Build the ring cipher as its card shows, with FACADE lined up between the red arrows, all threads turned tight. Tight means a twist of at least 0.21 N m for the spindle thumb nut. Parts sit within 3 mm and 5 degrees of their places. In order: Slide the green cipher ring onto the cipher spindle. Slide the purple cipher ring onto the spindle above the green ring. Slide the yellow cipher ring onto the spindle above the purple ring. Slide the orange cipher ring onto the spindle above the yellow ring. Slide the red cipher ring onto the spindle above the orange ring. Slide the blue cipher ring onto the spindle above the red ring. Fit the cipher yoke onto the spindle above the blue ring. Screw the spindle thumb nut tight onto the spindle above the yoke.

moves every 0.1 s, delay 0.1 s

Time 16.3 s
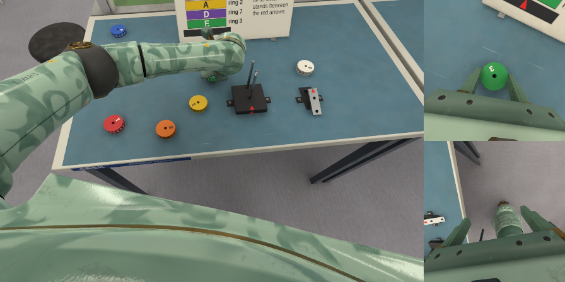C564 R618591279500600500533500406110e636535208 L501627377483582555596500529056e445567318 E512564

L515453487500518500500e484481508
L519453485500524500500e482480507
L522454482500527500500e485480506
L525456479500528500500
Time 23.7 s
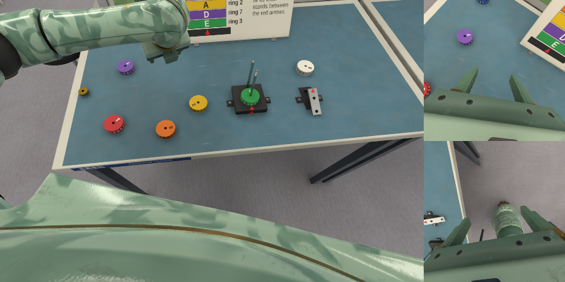C564 R618591279500600500533500406110e636535208 L466605371476582552591500541070e411555317 E512564

L450518520500471500500
L453516519500473500500
L457515518500475500500
L465512514500479501500
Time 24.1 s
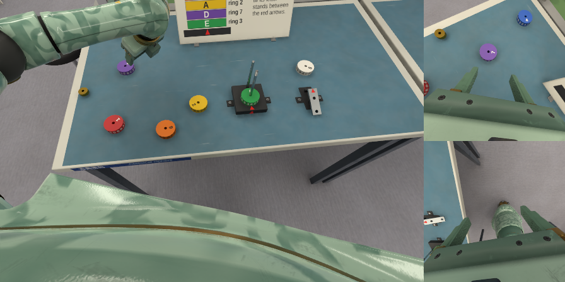C564 R618591279500600500533500406110e636535208 L440614381454582534560500580070e411557316 E512564

L476508509500486501500
L487504505500493500500
hold
L500499501501500500500
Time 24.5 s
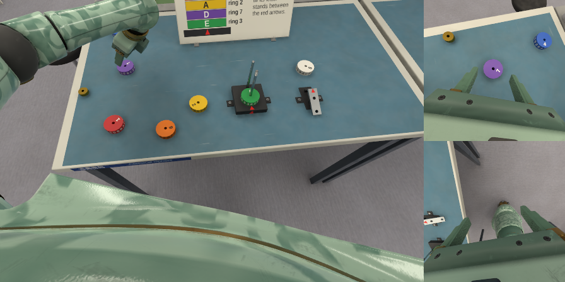C564 R618591279500600500533500406110e636535208 L429618386447582522540501592070e415558317 E512564

hold
L501500500500500500500
hold
hold
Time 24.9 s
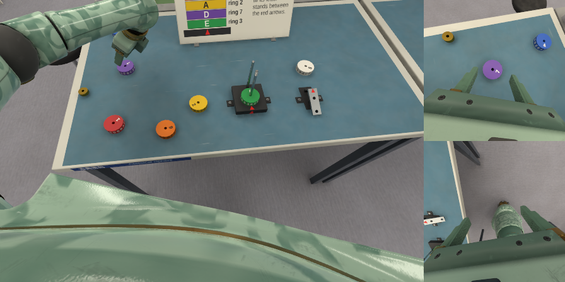C564 R618591279500600500533500406110e636535208 L429618386447582522539500592070e415558317 E512564

hold
L496508500500500500510
L493516501
L492521502500499500500
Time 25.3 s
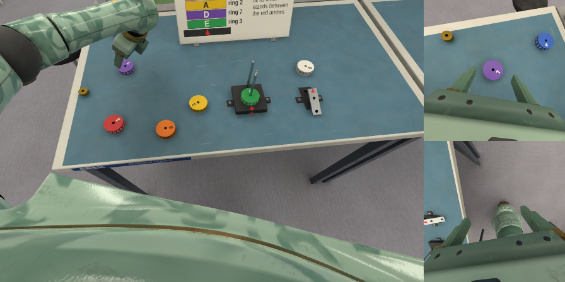C564 R618591279500600500533500406110e636535208 L428621386447582522539500592080e415559317 E512564

L492522502
L493518502
L494513502
L495510501
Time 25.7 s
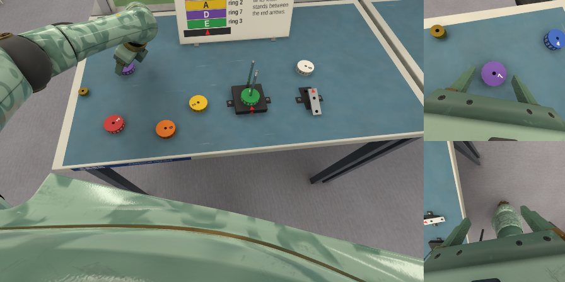C564 R618591279500600500533500406110e636535208 L424629387446582521538501593080e418563316 E512564

L497508501
L499505500
hold
hold
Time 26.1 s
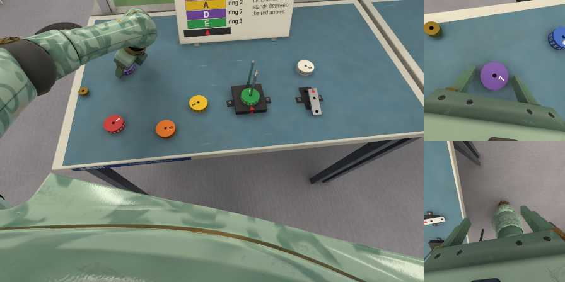C564 R618591279500600500533500406110e636535208 L423632388447582521538501593080e419564316 E512564

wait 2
L500499500500500500460
L499499500500500500460
L500499500500500500460
L500500500501500500490
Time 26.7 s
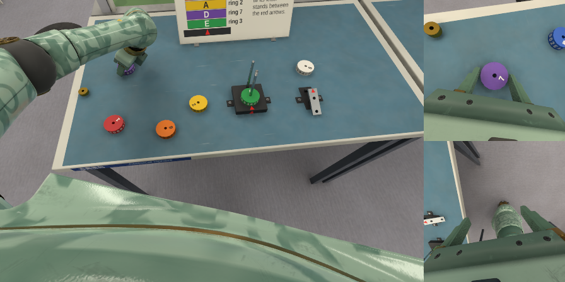C564 R618591279500600500533500406110e636535208 L423632388447582521538501592056e419564316 E512564

L501498499501500500490
L505491497500500499490e496493502
L512482496500501499500
L526477491500506500500
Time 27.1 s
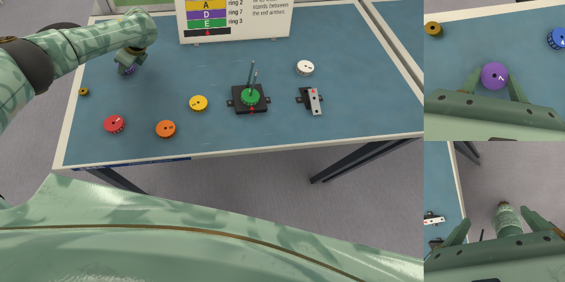C564 R618591279500600500533500406110e636535208 L424631387447582522538500592056e418563316 E512564

L539476486499512500500
L545475486499519500500
L547474486500524500500
L548474486500526500500
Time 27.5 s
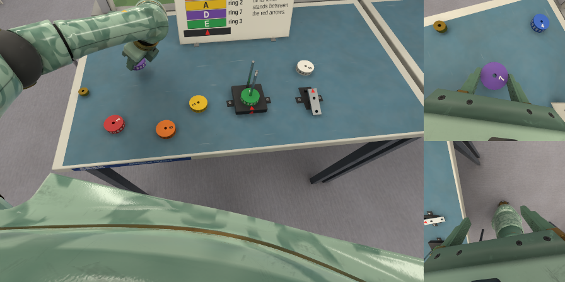C564 R618591279500600500533500406110e636535208 L440621383452582531554500584056e415560316 E512564

L548474486500527500500e499490503
L548473486500527500500
L549474485500528500500
L550474484500528500500
